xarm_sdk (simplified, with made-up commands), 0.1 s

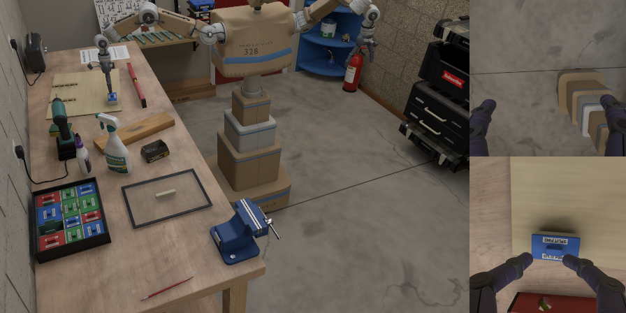R -56 -783 971, 14 -3 -99, -98 12 -15, 36, tips 0 -27 146, 0 26 146. L 440 356 1147, 0 0 -100, 0 -100 0, 126, tips 0 75 146, 0 -74 147. Base. Camera 1802 -911 1965, -71 32 -63, 39 92 2
right.set_servo_cartesian([-55.6, -783.4, 970.9, -171.6, -0.5, -96.8])
right.set_gripper_position(245)
right.move_thumb(0.0, -26.7, 145.7)
right.move_index(0.0, 26.2, 146.4)
left.set_servo_cartesian([439.8, 356.0, 1147.4, 180.0, 0.2, 0.0])
left.set_gripper_position(850)
left.move_thumb(0.0, 74.5, 146.0)
left.move_index(0.0, -74.1, 146.5)
base.move(0.0, 0.0, 0.0)

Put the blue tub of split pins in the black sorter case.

right.set_servo_cartesian([-61.1, -781.3, 964.7, -171.8, 0.0, -97.0])
right.move_thumb(0.0, -26.4, 145.6)
right.move_index(0.0, 26.2, 146.3)
left.set_servo_cartesian([439.9, 356.2, 1147.6, 180.1, 0.2, 0.0])
base.move(-0.2, 0.1, 0.0)
